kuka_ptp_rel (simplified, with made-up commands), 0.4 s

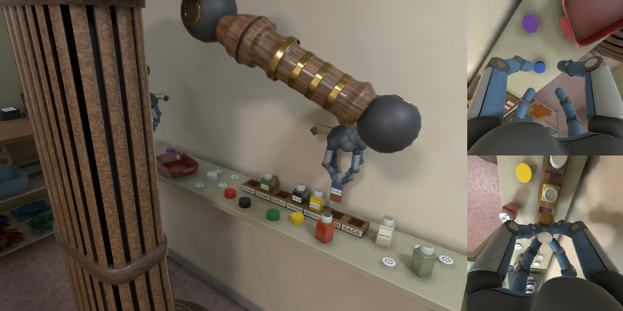R joints 87 66 -105 117 62 -89 67, 507 -445 1050, 0 0 -100, 83 -55 0, 27, tips 0 -23 179, 24 0 179, 0 23 178, -23 0 179. L joints -75 -55 81 115 54 -97 100, 441 559 1036, 1 0 -100, 0 -100 0, 75, tips 0 47 179, 47 0 179, 0 -47 179, -47 0 179. Torso joints 575. Base. Camera -485 -783 1531, 71 59 -39, 64 -77 1

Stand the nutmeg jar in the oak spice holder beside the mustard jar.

R: PTP_REL {A1 0.35, A2 -1.79, A3 -3.52, A4 -2.49, A5 -3.07, A6 3.08, A7 -0.86}
R: GRIP(12.5)
